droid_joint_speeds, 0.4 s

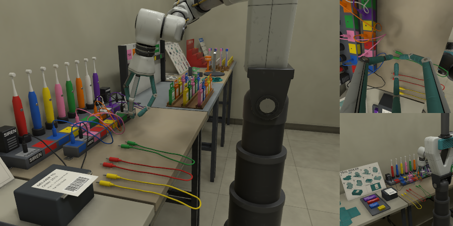R joints 79 47 -110 144 49 -87 -53, 402 -123 118, 25 -6 -97, -87 42 -25, 22, tips 0 -18 199, 15 8 199, -15 9 200. Torso joints 437. Base. Camera 45 644 391, 28 -91 -31, -96 -29 -1

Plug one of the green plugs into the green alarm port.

[-0.05, -0.11, -0.15, -0.02, -0.18, 0.00, -0.26, 0.88, 0.000, 0.000, 0.000, 0.000, 0.000, 0.000, 0.000, 0.000, 0.000, 0.000, 0.000, 0.000, 0.000]
